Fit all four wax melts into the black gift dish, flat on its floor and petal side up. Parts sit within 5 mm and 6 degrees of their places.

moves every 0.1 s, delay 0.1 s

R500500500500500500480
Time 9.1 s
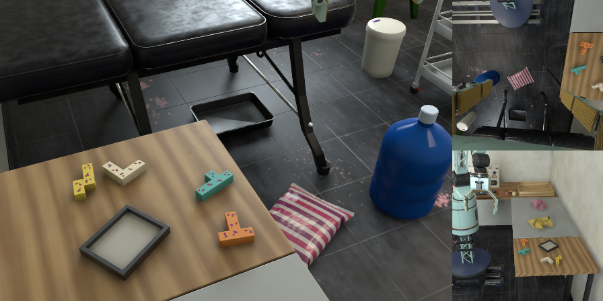C540 R561586452500599517404505471176e627424378

R497501499499501501500
R492503496498503501460
R482508492496507503500
R471513487493512504460
R460519484491517506465
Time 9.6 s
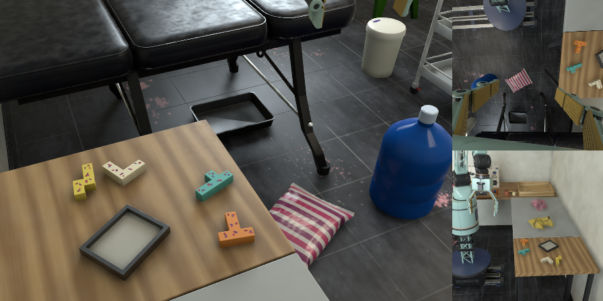C540 R556588449498599513402501479143e625425379

R451524480489520507460
R447528478488521507474
R446530477487522507468
R447533478488523507500
R448534478488522506468
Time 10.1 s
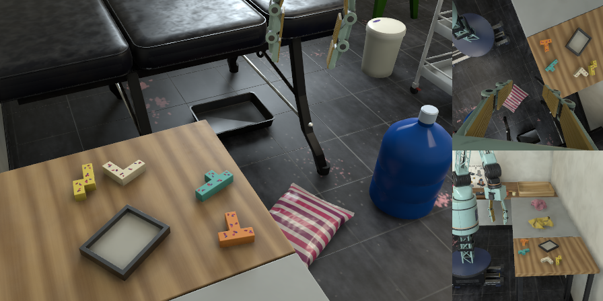C540 R530601439491600496402492517080e607435388

R449537478489521506500
R450540479489521505469
R453543480490521504500
R455546482491520504500
R459550483492518504500
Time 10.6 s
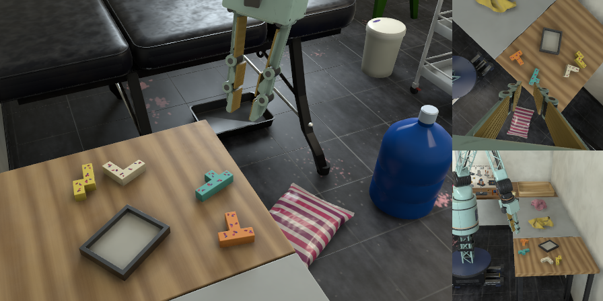C540 R505622428484597483416495554035e587451396

R464554484492517503500
R473554489494513503500
R482550493496509503500
R491538496
R496525498500502502500
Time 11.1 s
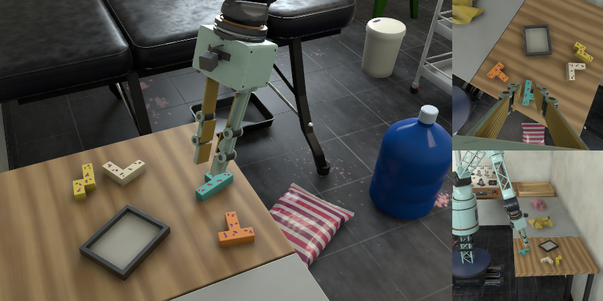C540 R490649421478595477431501572035e568471403

R499513500
hold
hold
hold
R500502500
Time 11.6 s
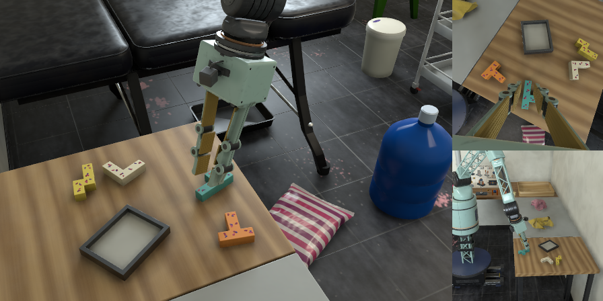C540 R490653421477595478431500573035e565475405

R500508500
R500515500
R500516500
R500512500
R500506500
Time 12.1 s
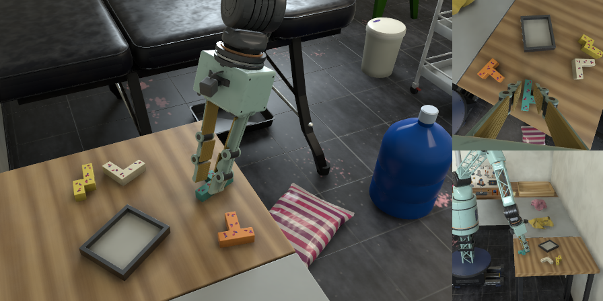C540 R490659421477595478431500572035e563479406

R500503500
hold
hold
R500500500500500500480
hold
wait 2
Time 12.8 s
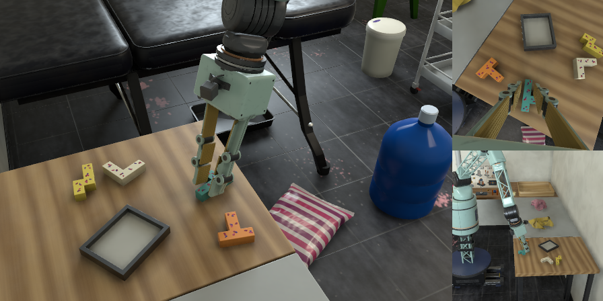C540 R490660421477595478431500573035e562480406

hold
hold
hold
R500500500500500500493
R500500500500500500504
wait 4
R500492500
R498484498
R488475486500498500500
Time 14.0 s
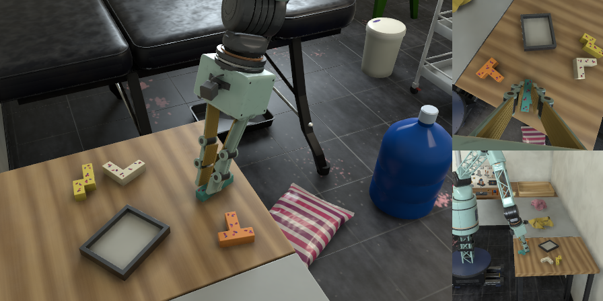C540 R490659421476595478431500573020e562479406

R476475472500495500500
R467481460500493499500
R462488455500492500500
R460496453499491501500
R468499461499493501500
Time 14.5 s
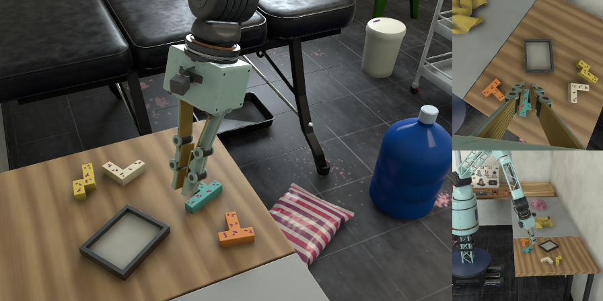C540 R477649406480595477425500566014e559475394

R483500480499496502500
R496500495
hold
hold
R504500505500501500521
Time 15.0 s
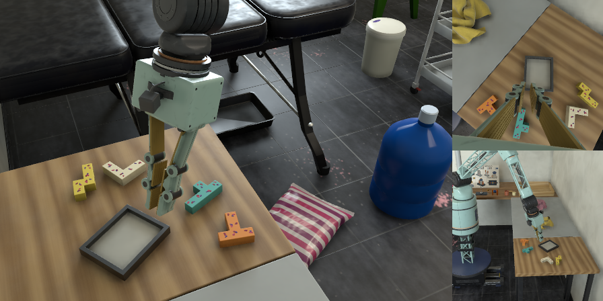C540 R469648396480595475421500561014e554477387

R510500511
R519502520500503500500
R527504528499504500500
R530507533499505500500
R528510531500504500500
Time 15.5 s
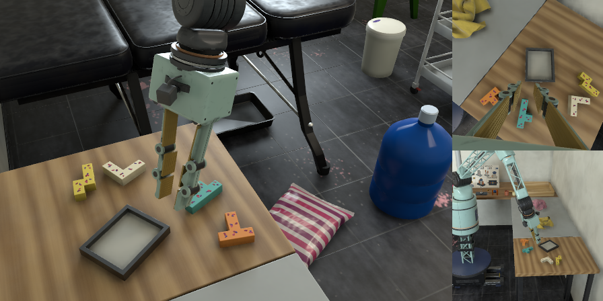C540 R476649404479595475423500564035e558476393

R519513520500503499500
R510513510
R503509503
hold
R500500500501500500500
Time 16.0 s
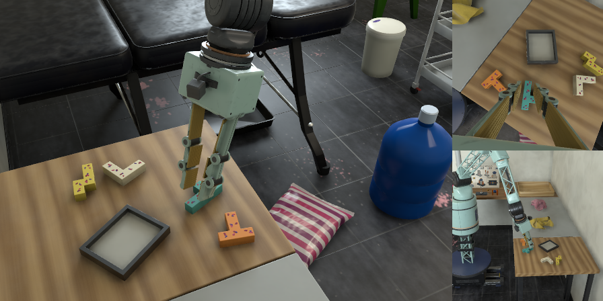C540 R485655413478594475426500567035e561477401

hold
hold
R500505500
R500510500
R500512500
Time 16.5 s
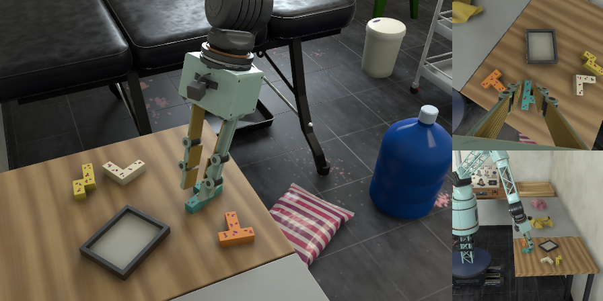C540 R485655413478595476426500567035e560478401

R499509500
R500506500
R500504500
R500502500
hold
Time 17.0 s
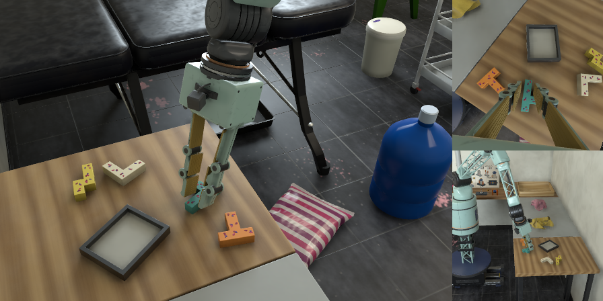C540 R485660413478595476426500567035e558481402

R500500500500500500481
hold
hold
hold
hold
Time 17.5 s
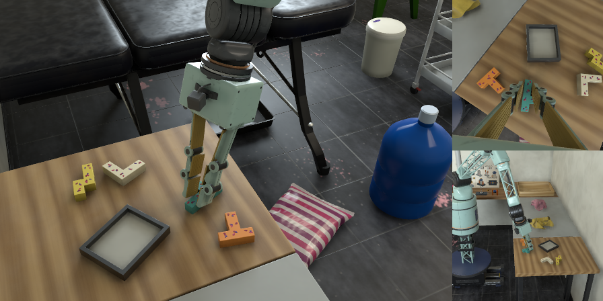C540 R484660413478595476426500567020e558481402

R500501500500501500493
hold
hold
R500492500
R498482497500499500500
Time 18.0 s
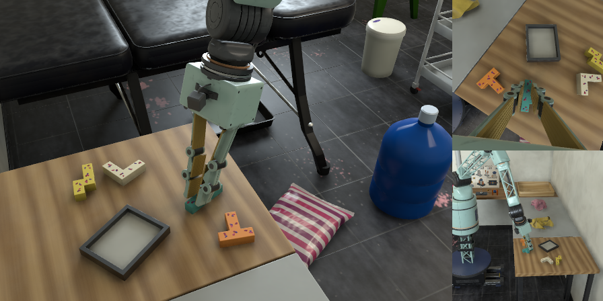C540 R484660413478595476427500568020e558481402

R487473485500497500500
R473473470500495499500
R462481457500493499500
R457491452501491500500
R457502452500491501500
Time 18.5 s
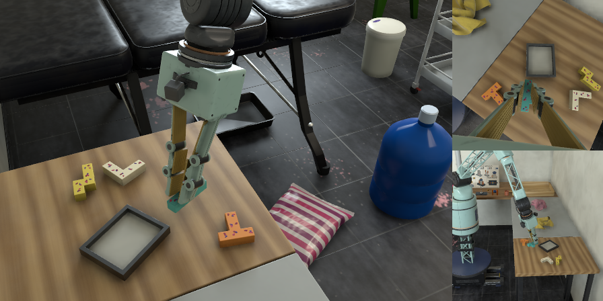C540 R475649402480595475422501563020e557476392

R461510456499493501500
R473515470498496502500
R487516485499498503500
R496510496
hold
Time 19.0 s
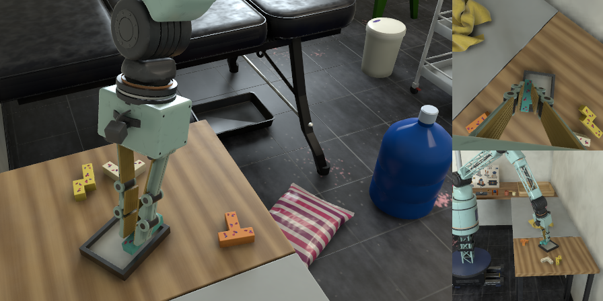C540 R459654383484595474416501554020e546484380

R501500501
hold
hold
hold
R500500501
hold
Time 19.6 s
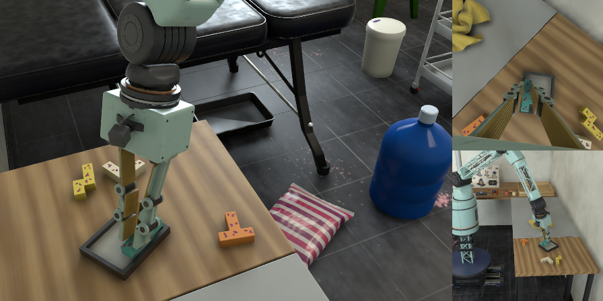C540 R459655383482595473416499554020e546485381

hold
hold
R500501500
R500503500
R500504500
R500505500
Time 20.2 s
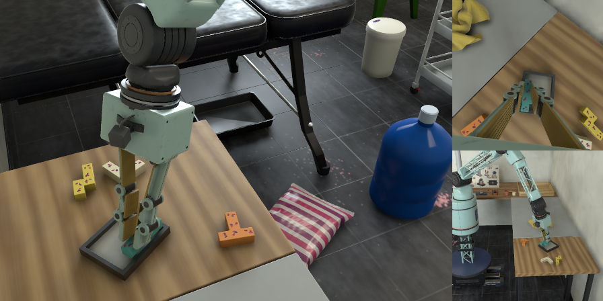C540 R459655384482595473416499554020e546485381

R501506500
R500506500
R500505500
hold
hold
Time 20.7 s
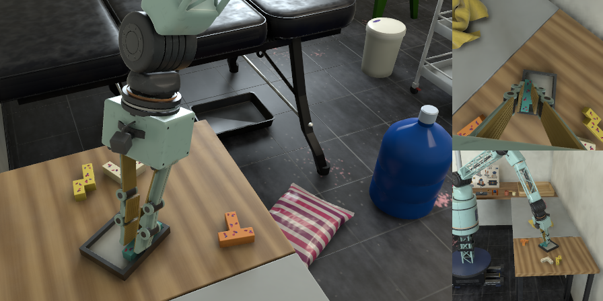C540 R459658384482595473416499554020e544487381

R500501500500500500510
R500501500500500500508
hold
R500499500
hold
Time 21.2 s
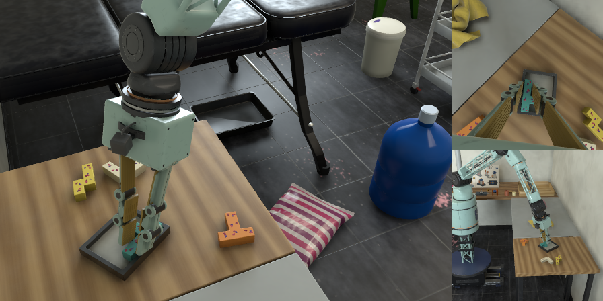C540 R459658384482595473416499554028e544487381

hold
hold
R500493500
R503486500500502500500
R516482502499509500500
R530484504499517499507
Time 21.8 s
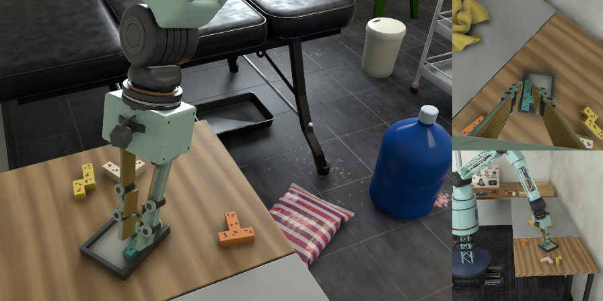C540 R460654384481595474417499556028e546485381

R540488505499524499500
R544494505500527498500
R547500505500528497500
R546502505501527496500
R544505505502526495500
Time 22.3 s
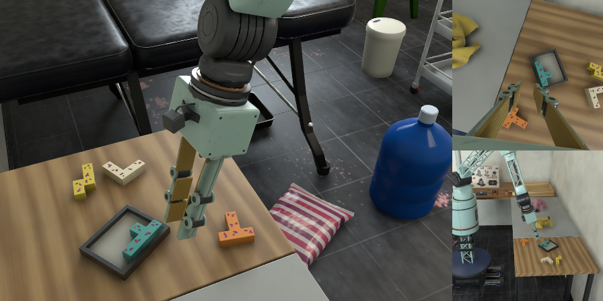C540 R481650387472595483451501587035e558469380

R540509504503524494500
R528512502502517495500
R515513500501509497500
R507510499
R504505499501500498500
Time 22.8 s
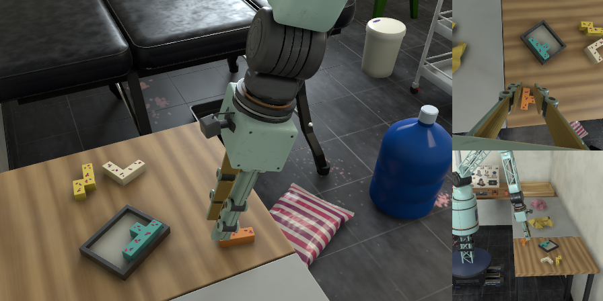C540 R496655389474596494480500598035e562464377

hold
hold
hold
hold
hold
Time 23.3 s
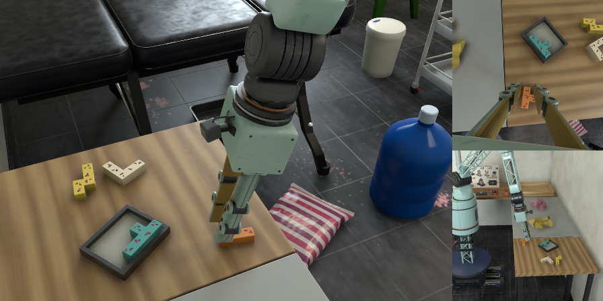C540 R496655388475597495480500598035e561465377

R500505500
R500510500
R500512500
R500510500
R499506500
R499504500
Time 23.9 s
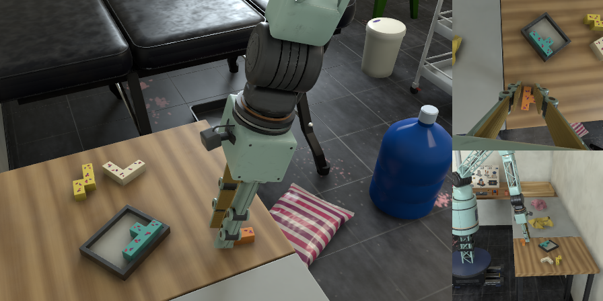C540 R496659388475597495480500598035e558468378

hold
hold
R500500500
R500500500500500500481
hold
hold
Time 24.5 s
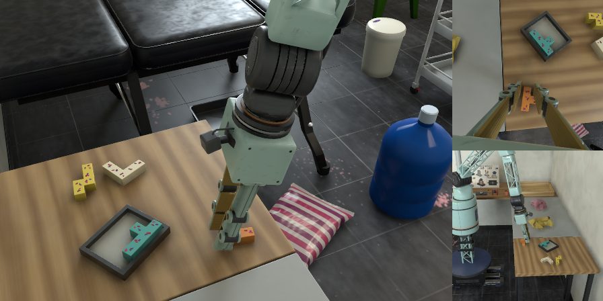C540 R496660388475597495480500598035e558469378

hold
hold
R500500500500500500493
hold
hold
R500495500
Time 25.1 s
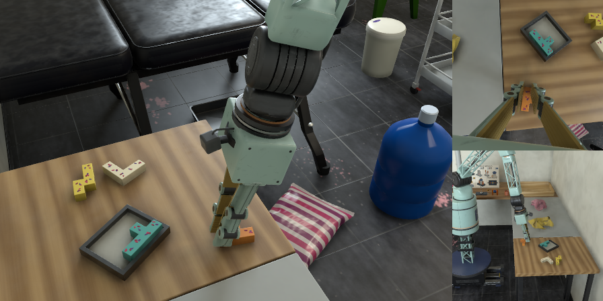C540 R496660388475597495480500598020e558469378

R499488500
R495482499500502500500
R488480498500505500500
R482485497500508500500
R478489497500509500500
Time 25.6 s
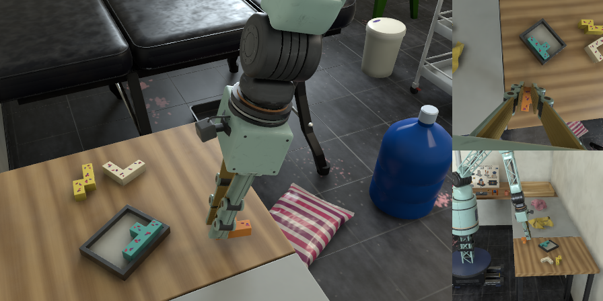C540 R494654388475597496483500599020e561464376

R475492497500510500500
R474492497500511500500
R472495497501511501500
R472496496501511501500
R471497495500512501500
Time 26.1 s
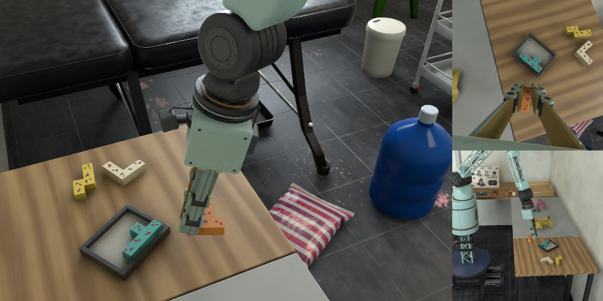C540 R481650387475597500501500600020e558465370

R469497496500514501500
R466498496500514501500
R462498495501516501500
R459500495501517501500
R455503494501518501500
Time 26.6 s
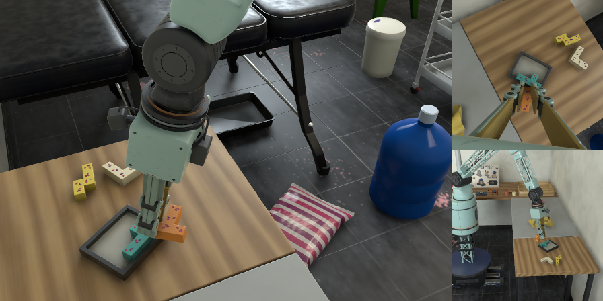C540 R464648384477597506526500597020e551471364

R453505494501519501500
R460508495501516502500
R476510497501511502500
R489509499
R497504499500501503500
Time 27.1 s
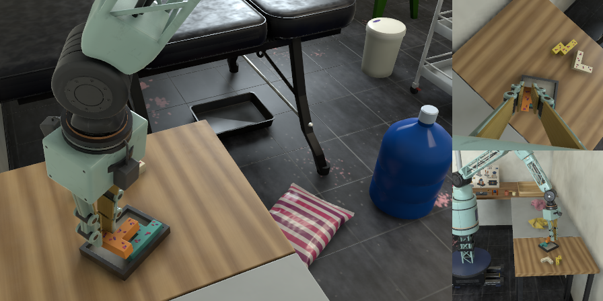C540 R444651381481597513553499585020e540484357

hold
hold
R500501500
R500502500500500499500
R500502500
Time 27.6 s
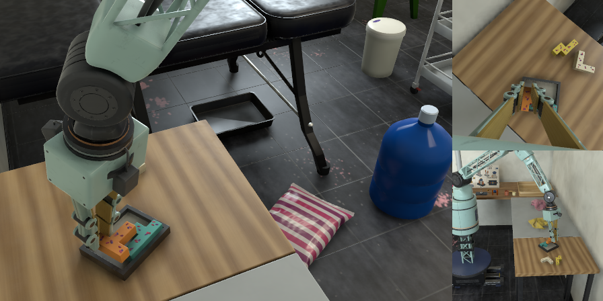C540 R443652381479597513553500585020e540484357

R500503499
R501504499
R501507500
R500510500
R500510500
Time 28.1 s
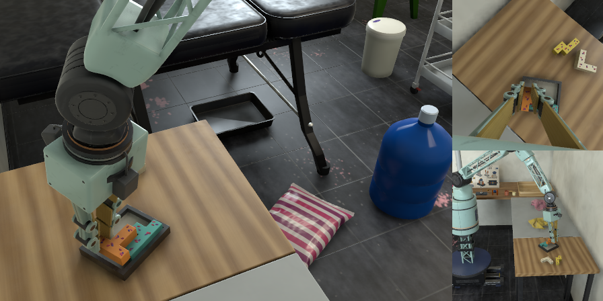C540 R443654381479597514553500585020e539485357

R500509500
R500505500
hold
R500500500
hold
